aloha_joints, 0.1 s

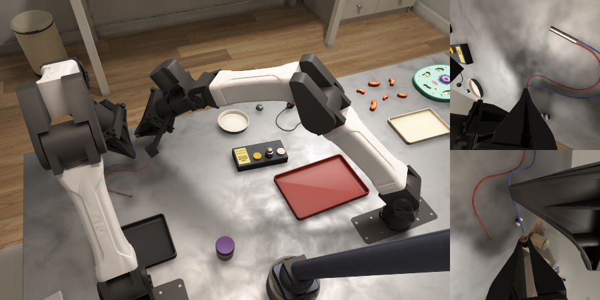R joints 46 53 62 16 87 70, 475 206 52, 49 58 -65, 16 67 73, 11. L joints -3 34 82 73 55 -29, 406 238 55, -9 -57 -81, 36 74 -56, 0. Camera -174 213 719, 60 -23 -77, -34 -94 1
[-0.051, 0.591, 1.424, 1.276, 0.967, -0.500, 0.00, 0.809, 0.916, 1.076, 0.282, 1.526, 1.218, 0.15]

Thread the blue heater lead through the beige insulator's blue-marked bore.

[-0.051, 0.591, 1.424, 1.259, 0.954, -0.500, 0.00, 0.809, 0.916, 1.076, 0.282, 1.526, 1.232, 0.10]
